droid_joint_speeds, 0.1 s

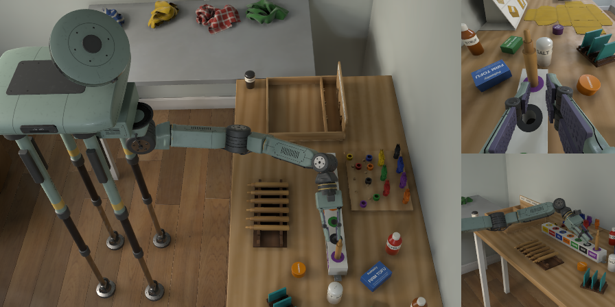R joints -8 78 60 51 74 66 56, 908 -366 102, 8 -85 -52, -100 -7 -5, 23. Torso joints 613. Base. Camera 718 -1300 1680, -8 63 -77, 100 4 -7

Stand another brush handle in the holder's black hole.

[-0.14, 0.10, 0.17, 0.36, 0.16, 0.20, 0.19, 0.81, 0.000, 0.000, 0.000, 0.00]
